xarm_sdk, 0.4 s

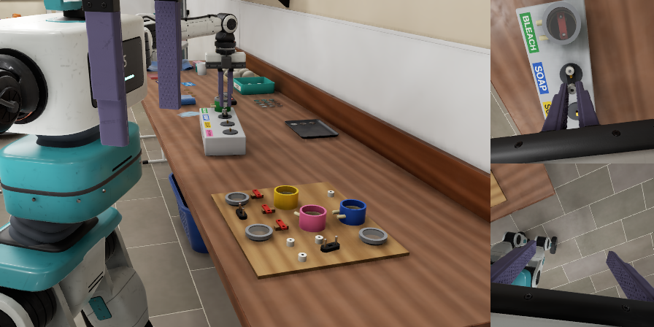R 357 -362 392, 0 0 -100, 0 -100 0, 128. L 126 781 116, 0 0 -100, 94 35 0, 14. Base. Camera 575 -839 531, -21 91 -35, 97 23 1
right.set_servo_cartesian([356.7, -361.9, 391.5, -180.0, 0.0, 0.0])
right.set_gripper_position(850)
left.set_servo_cartesian([126.5, 781.3, 116.0, -180.0, 0.2, 110.5])
left.set_gripper_position(96)
base.move(0.0, 0.0, 0.0)

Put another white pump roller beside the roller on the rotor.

left.set_servo_cartesian([126.0, 781.3, 96.2, -180.1, 0.2, 110.6])
left.set_gripper_position(3)
base.move(-0.3, 0.0, 0.0)
